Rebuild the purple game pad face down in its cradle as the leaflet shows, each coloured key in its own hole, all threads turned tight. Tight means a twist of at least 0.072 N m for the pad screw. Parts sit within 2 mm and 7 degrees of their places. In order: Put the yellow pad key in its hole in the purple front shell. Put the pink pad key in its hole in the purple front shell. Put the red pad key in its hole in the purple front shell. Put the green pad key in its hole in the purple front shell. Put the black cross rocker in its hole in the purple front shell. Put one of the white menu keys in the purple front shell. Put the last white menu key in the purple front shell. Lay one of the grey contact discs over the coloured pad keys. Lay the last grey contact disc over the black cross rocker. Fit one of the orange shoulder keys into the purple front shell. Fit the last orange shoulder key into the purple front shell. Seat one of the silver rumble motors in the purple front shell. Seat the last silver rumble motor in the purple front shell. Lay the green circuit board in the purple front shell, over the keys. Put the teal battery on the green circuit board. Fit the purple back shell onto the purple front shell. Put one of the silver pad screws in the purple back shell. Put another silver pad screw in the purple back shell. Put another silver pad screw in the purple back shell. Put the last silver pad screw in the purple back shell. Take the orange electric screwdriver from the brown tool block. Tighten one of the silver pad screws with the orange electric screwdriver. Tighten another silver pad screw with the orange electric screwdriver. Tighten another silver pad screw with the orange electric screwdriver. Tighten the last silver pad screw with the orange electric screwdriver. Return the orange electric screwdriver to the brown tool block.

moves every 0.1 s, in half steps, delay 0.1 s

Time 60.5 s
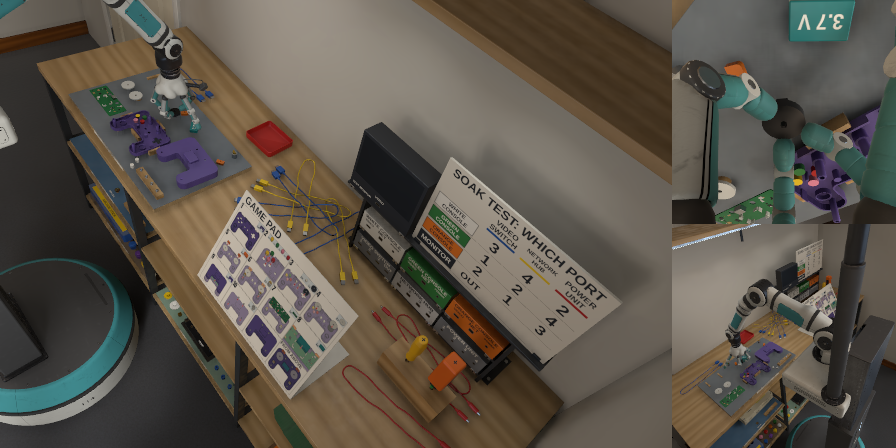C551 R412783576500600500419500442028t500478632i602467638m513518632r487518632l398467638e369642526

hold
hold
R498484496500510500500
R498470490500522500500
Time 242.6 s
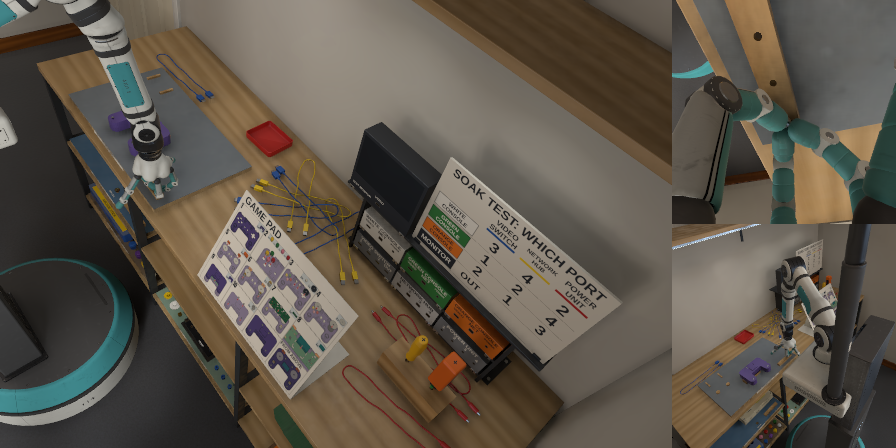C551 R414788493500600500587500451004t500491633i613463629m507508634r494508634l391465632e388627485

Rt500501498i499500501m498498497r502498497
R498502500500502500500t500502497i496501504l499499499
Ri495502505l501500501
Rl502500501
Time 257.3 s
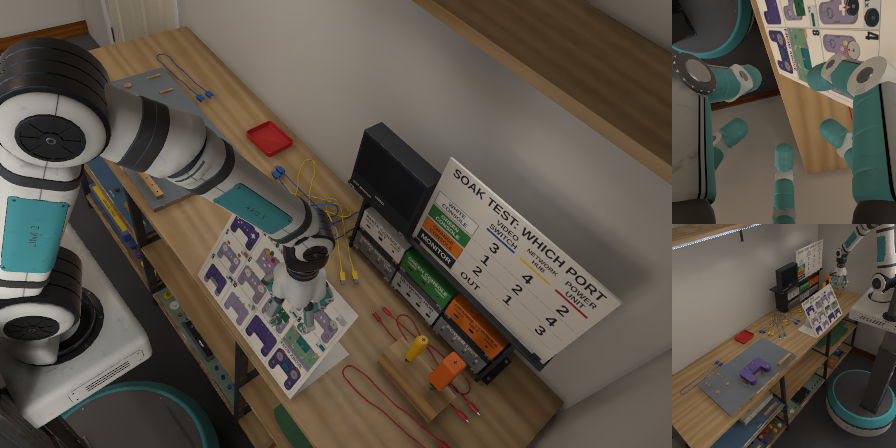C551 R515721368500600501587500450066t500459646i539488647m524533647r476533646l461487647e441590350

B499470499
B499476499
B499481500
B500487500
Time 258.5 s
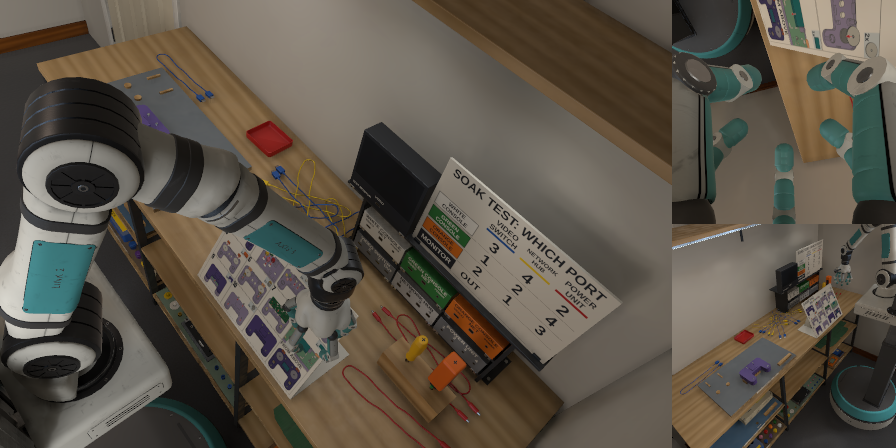C551 R525721356500600500587500451066t500459646i539488647m524533647r476533646l461487647e453590336

R538488497500460500500
R558490495500446500500
R572494496500434500500
R580496496500426500500
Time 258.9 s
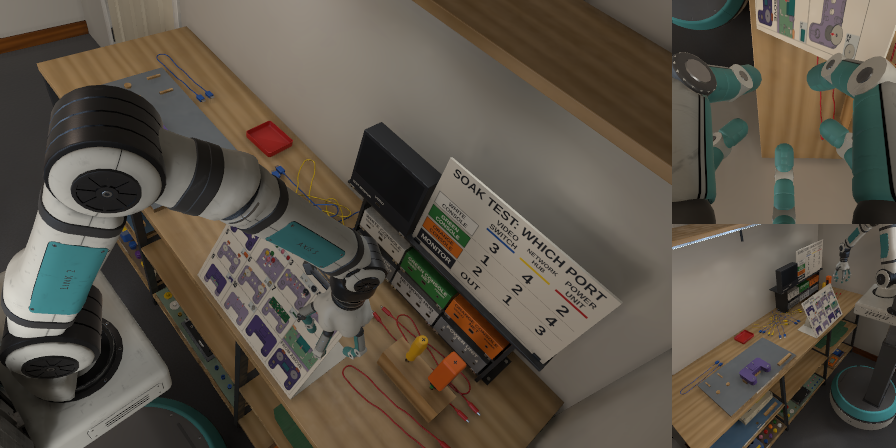C551 R536719356500600500599500484066t500459646i539488647m523533647r476533646l461487647e458591337

R584498496500424498500
R582498496500424498500
R580498496500424500500
R582498496500424500500
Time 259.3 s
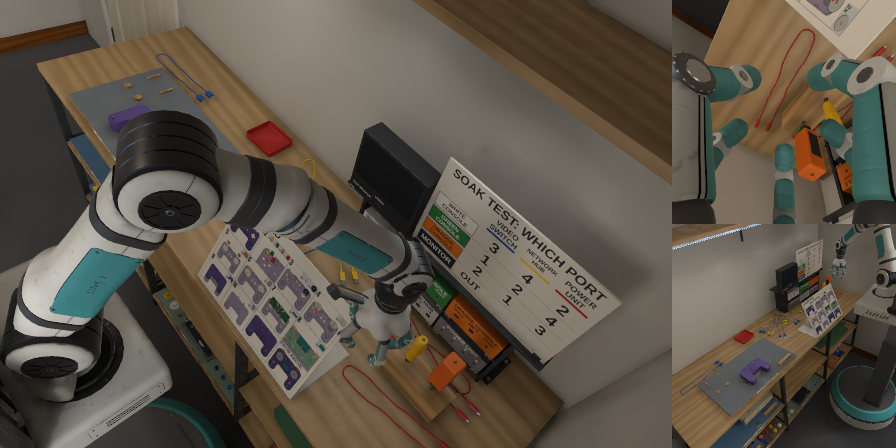C551 R557719355499600500588501548066t500459646i539488647m523533647r476533646l461487647e474600339

R582500496500424498500
R582498496500422498500
R580498496500422498500
R580502496500424498500
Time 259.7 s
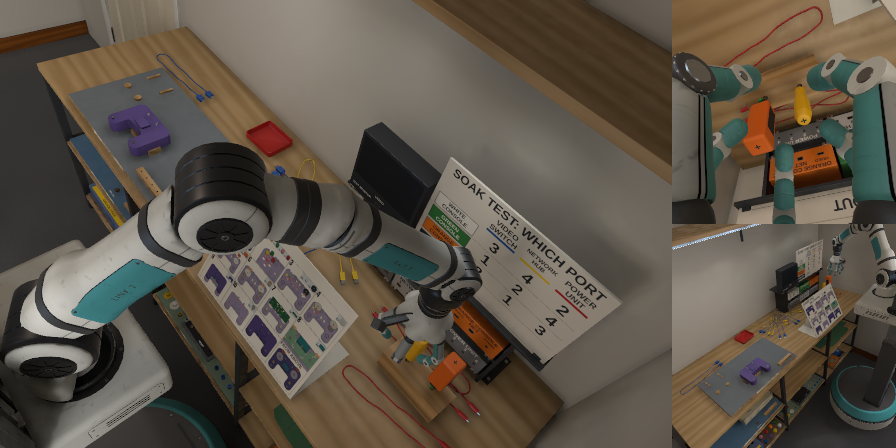C551 R576719354499600500545501589066t500459646i539488647m523533647r476533646l461487647e487610339

R580508498500424498500
R578516498500424498500
R572530498500424498500
R564542498500426498500
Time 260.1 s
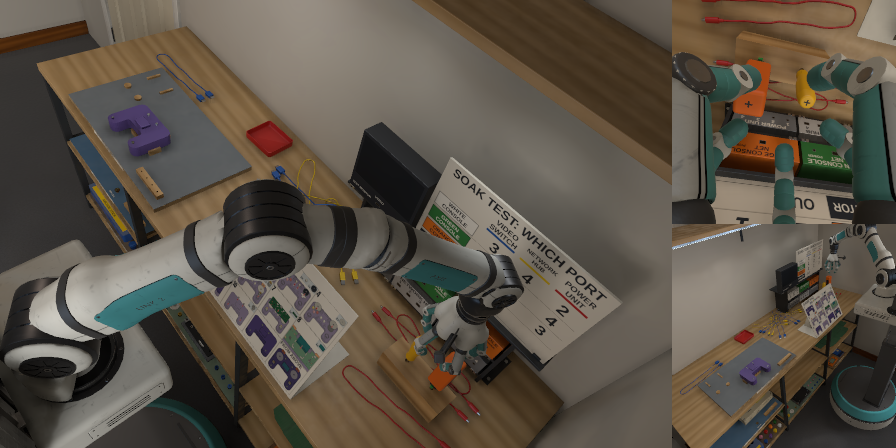C551 R594723354499600500488500599066t500459646i539488647m523533647r476533646l461487647e499625340

R548548497502434498500
R532548497502442498500
R520538498500456498500
R510528500500470498500
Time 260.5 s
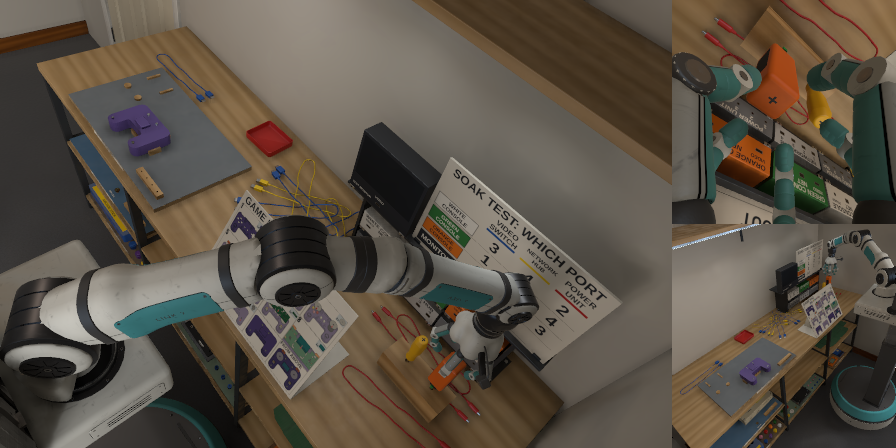C551 R602734353499600500447500585066t500459646i539488647m523533647r476533646l461487647e507638340

R502514500500484498500
hold
hold
hold
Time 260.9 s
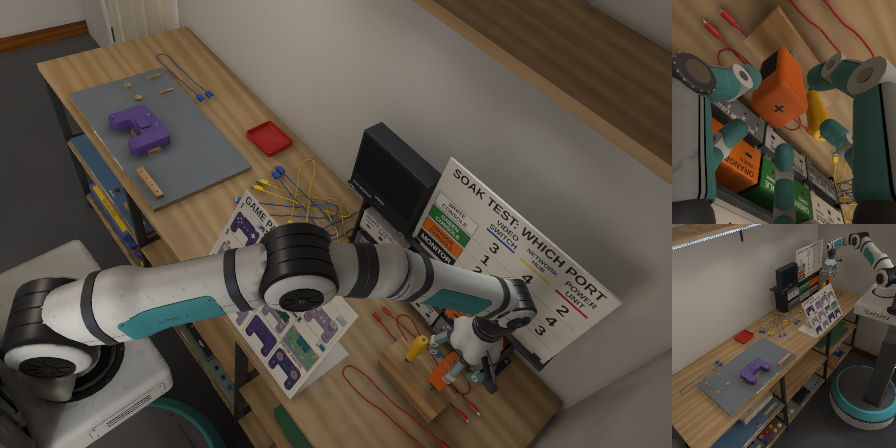C551 R603736353500600500441500580066t500459646i539488647m523533647r476533646l461487647e507639340

R498498500500500500500
R498506500500498500500
R500520502500496500500
R502540502500494500500
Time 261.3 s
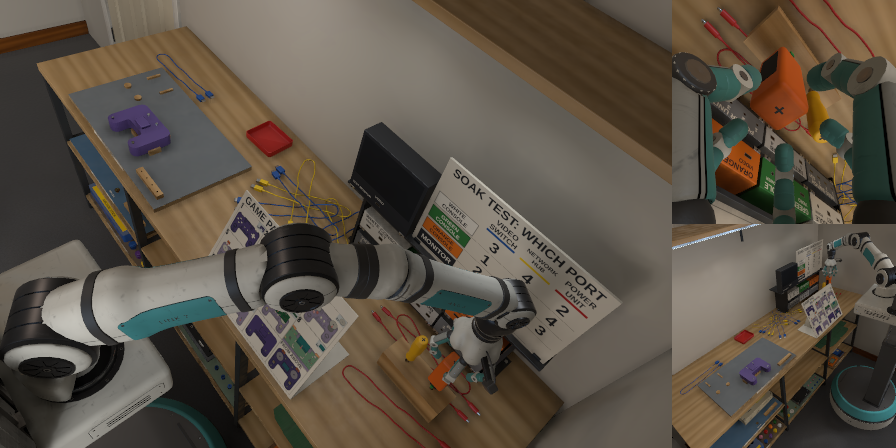C551 R603737353500600500440500580066t500459646i539488647m523533647r476533646l461487647e508640340

R502560502500490500500
R500572500500492500500
R500570500
R498562500500498498500
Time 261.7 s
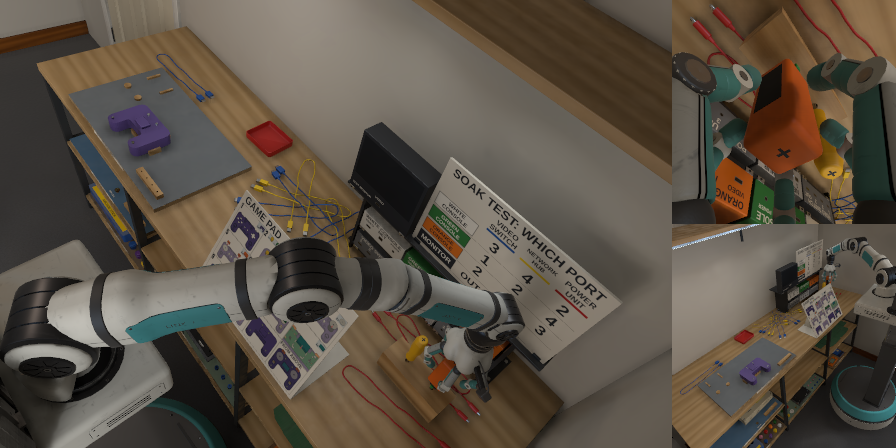C551 R604753354499600500435500576066t500459646i539488647m523533647r476533646l461487647e511651341

R498550500
R496536500
R496524500
R498514500
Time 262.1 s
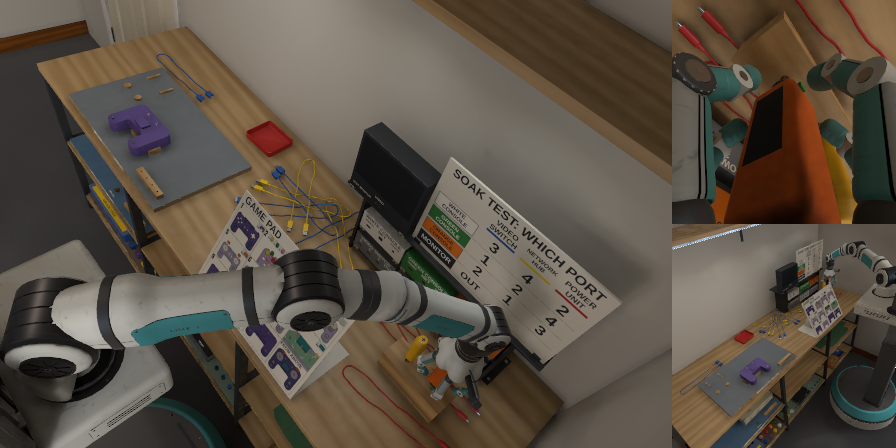C551 R604763354500600500435500576066t500459646i539488647m523533647r476533646l461487647e513656341

hold
hold
Rt500501500i498500500m499498500r500499500l502501500
Rt500504500i495501500m497495500r502496500l505502500
Rl505502500
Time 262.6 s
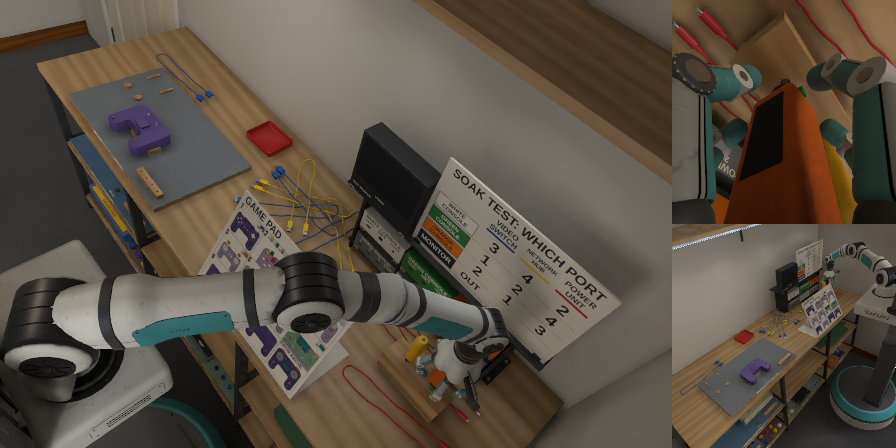C551 R604763354500600500435500576063t500460646i537488647m523532647r476532646l463488647e513657341

Rt500504501i495502500m497495500r503497501l505502500
Rt500504501i495502500m497495500r503497501l506502500
Rt500505500i495502500m496495500r503496500l505501500
Rt500506500i495502500m500500499r503495500l506501500
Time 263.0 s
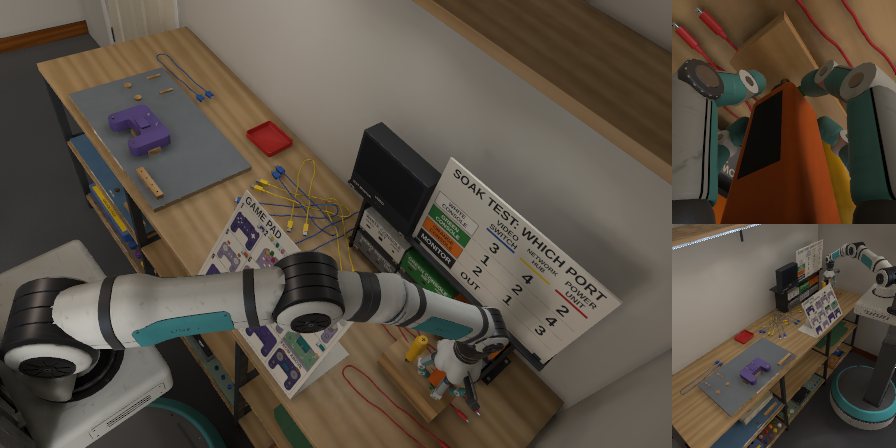C551 R604763354500600500435500576053t500466647i532490647m520528648r480528647l469490647e513657341

Rt500506500i495502500m500500499r504495500l506502500
Rt500506500i495502500r504495500l506502500
Rt500506500i495502500r500499500l501500500
Rt500502500i498500500r502497499l503501499
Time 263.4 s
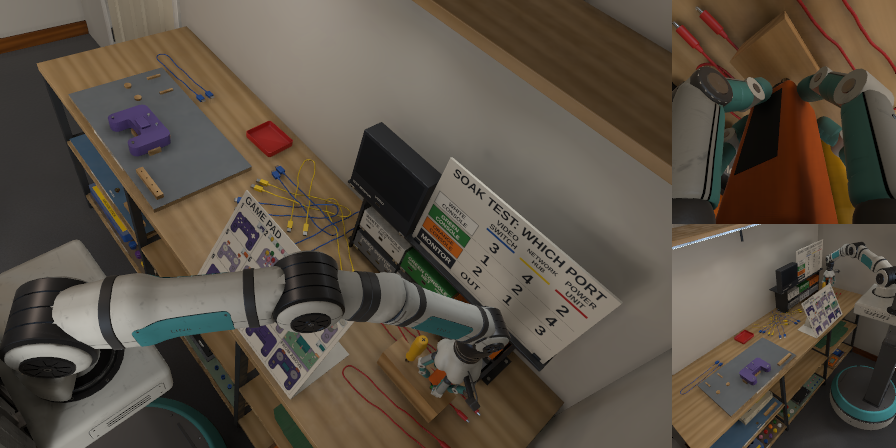C551 R604763354500600500435500576048t500472647i528491648m520528647r482526648l473491648e513657341

Rt500511495i484505492m490487494r511484492l517506492
Rt500521488i471509482m482475485r520472481l531510481
Rt500528482i462511472m477468476r524465472l539512472
Rt500527483i463511474m479469477r523466473
Rm480470478r521466474
hold
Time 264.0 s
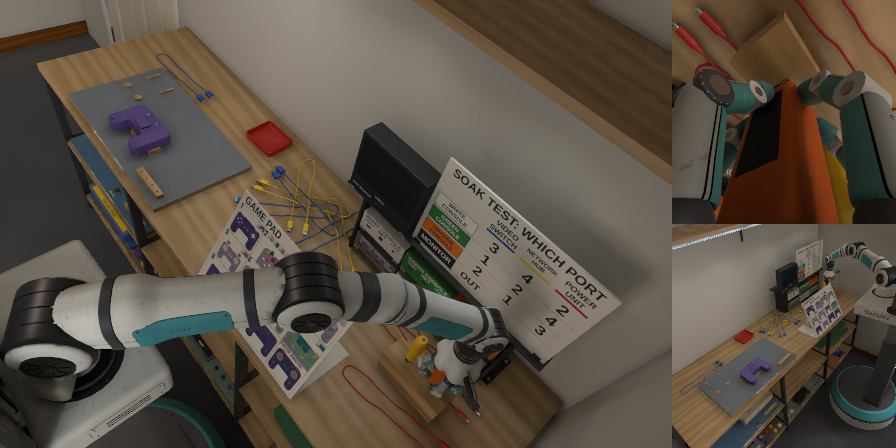C551 R604763354500600500435500576042t500474646i526493646m517526645r485525646l475493646e513657341

Rl537510474
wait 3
R496494500i463510475m481469479r520466475
hold
R496494500
hold
Rm482469479r519466475
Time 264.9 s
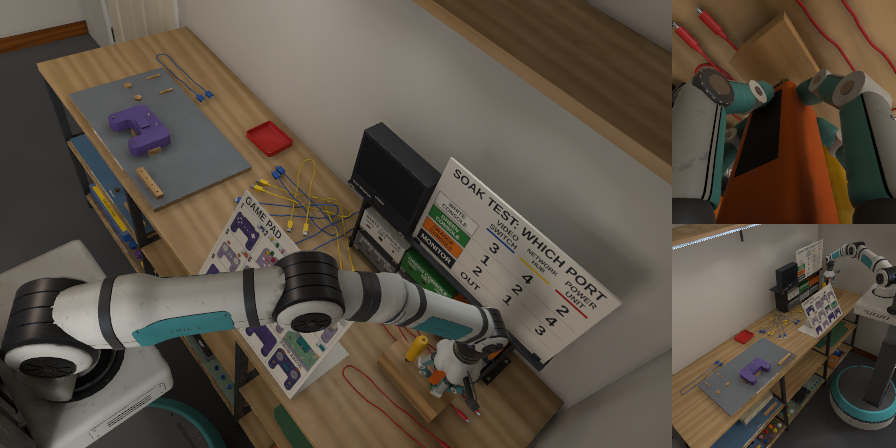C551 R604763354500600500435500576042t500474646i526493646m517525645r484525646l475492646e513656341

hold
R496484500
R496466500
R496444500
R496422500
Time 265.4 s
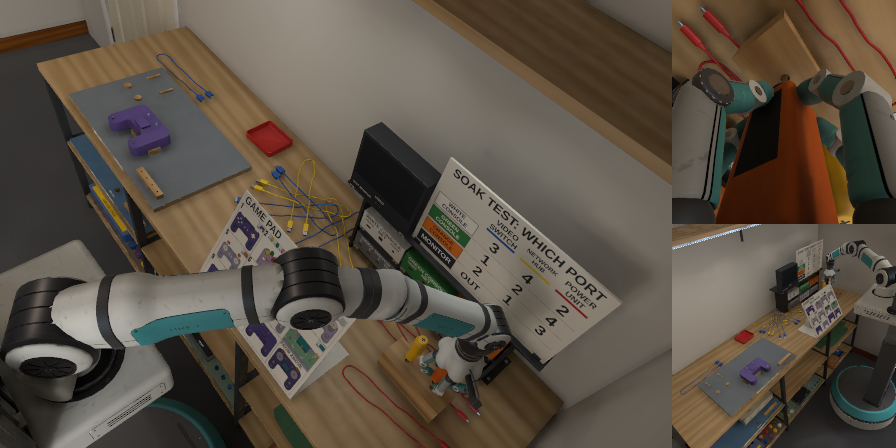C551 R604757354500600500435500576042t500474646i526492646m517525645r484524646l475492646e512652341

R496404500i463510474m483469479r518465475
R496394502
R494390504
R490390510
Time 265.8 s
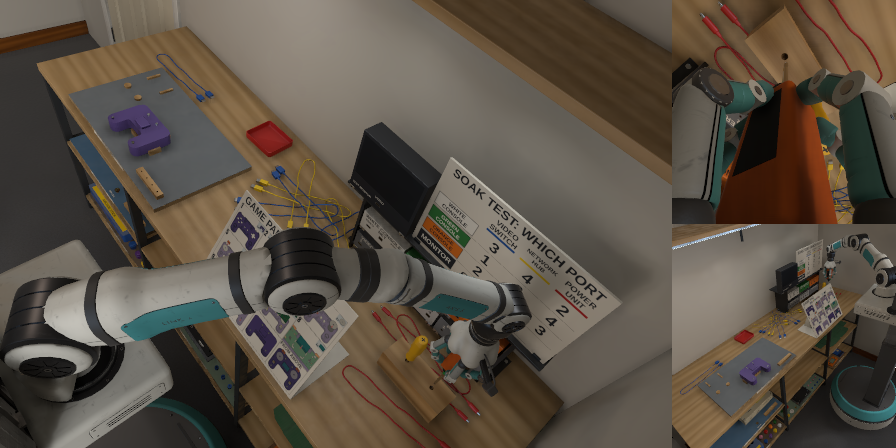C551 R604738354500600500435500576042t500473646i526492646m517525645r484524646l475492646e509643341

R486392516
R477396525
R465412539
R451432557
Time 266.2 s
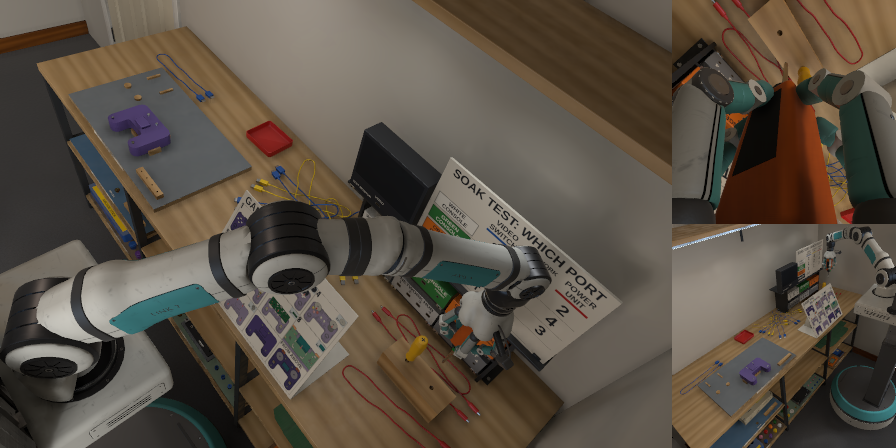C551 R600716359500600500435500576041t500473646i526492646m517525645r484524646l475492646e503631342

R438456570i463510474m484470480r517466476l538511473
R432478578
R430492580
R432496580
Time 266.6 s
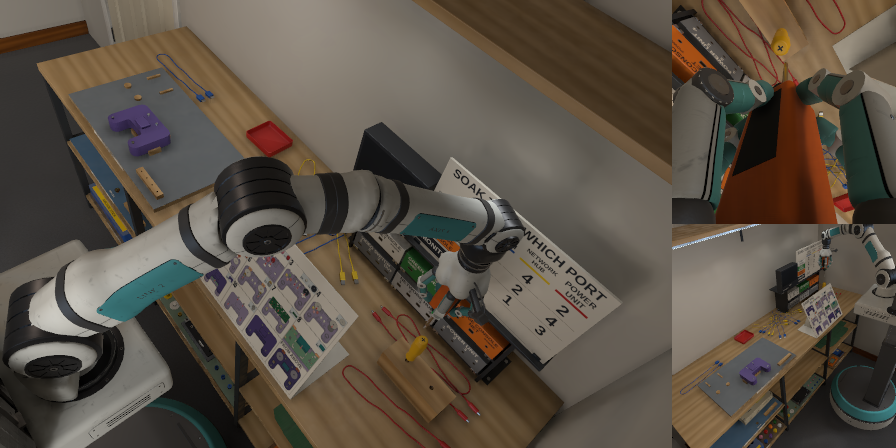C551 R587708375500600500435500576042t500473646i526492646m517525645r484524646l475492646e493618347

R432496580
R430496580
R430496578
R432496578
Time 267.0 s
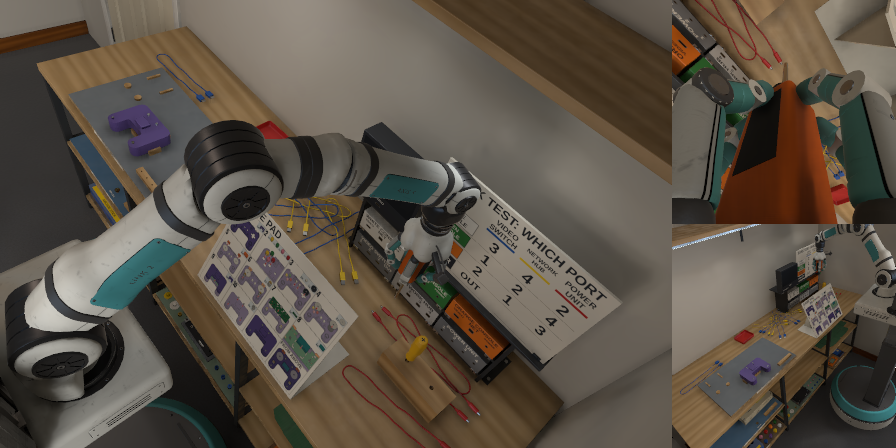C551 R570708395500600500435501576042t500473646i526492646m517525645r484524646l475492646e483610355

R438496572
R446496561t500528483m485470481r516465477
R459496545
R471494531
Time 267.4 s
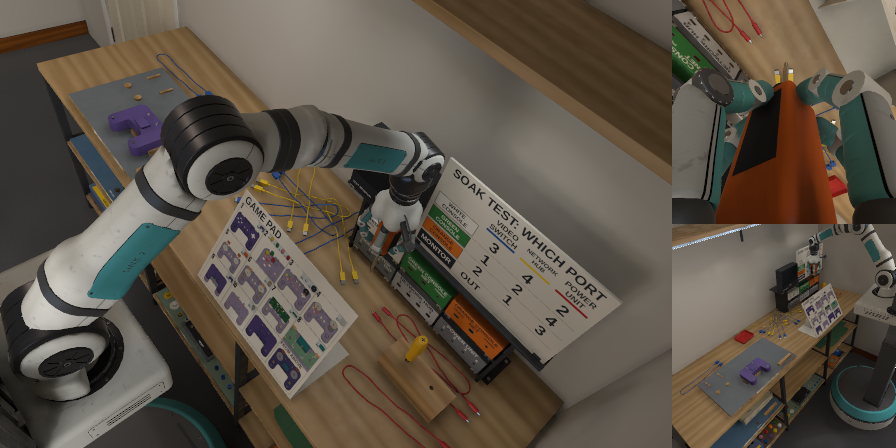C551 R559708408500600500435501576042t500473646i526492646m517525645r484524646l475492646e478608359

R482496518
hold
hold
hold
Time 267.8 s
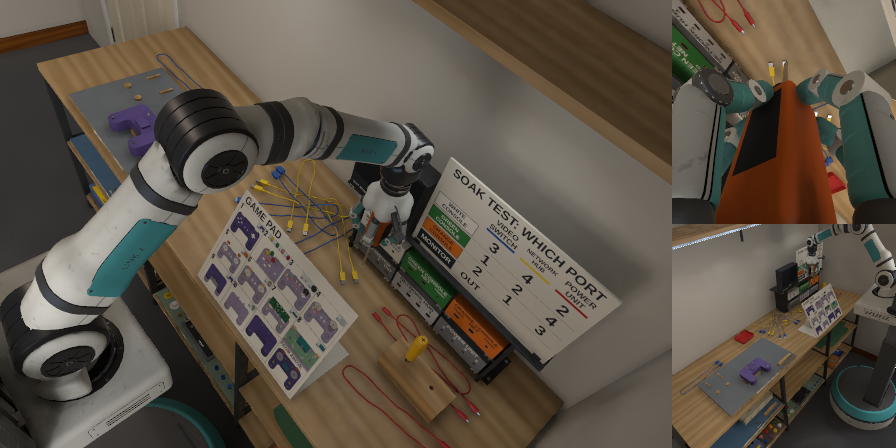C551 R556708412500600500435500576042t500473646i526492646m517525645r484524646l475492646e476608361

hold
hold
R500498496
Rm486470482r515465477
hold
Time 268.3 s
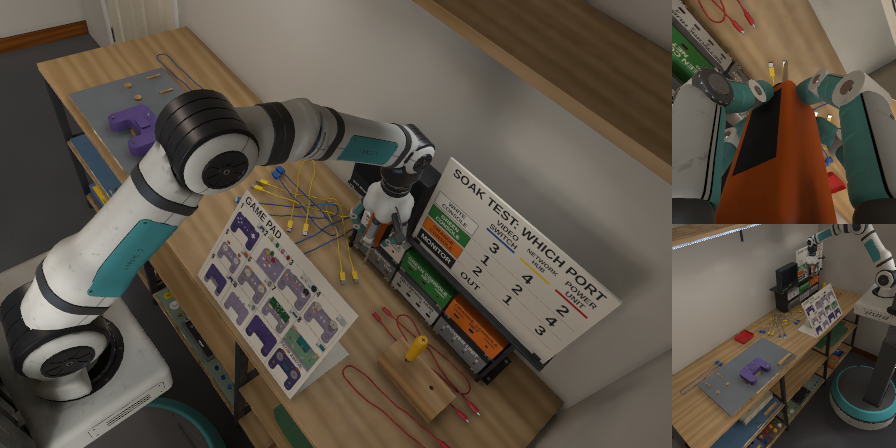C551 R556709412500600500435500576042t500473646i526492646m517525645r484524646l475492646e476608361

hold
B500503500
B500511500
B501522500
B501533499
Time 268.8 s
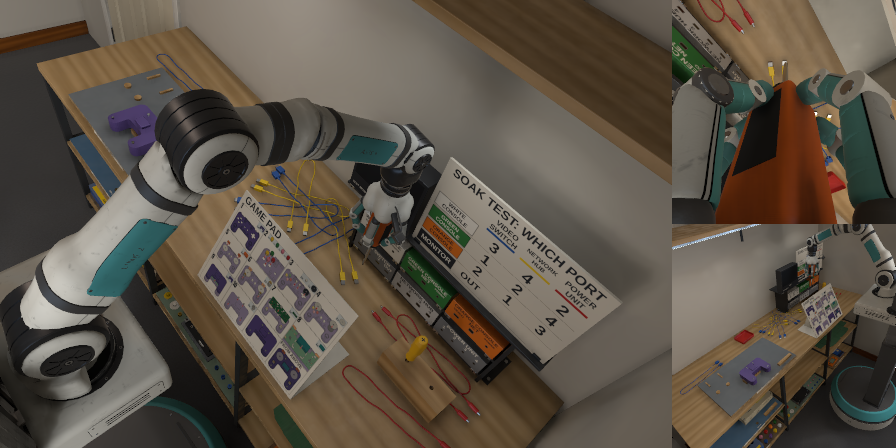C551 R555709413500600500435500576042t500473646i526492646m517525645r484524646l475492646e473608365

B502542499
B502550500
Ri462509473m487470482r514465477l538511472 B502557500
B502561499
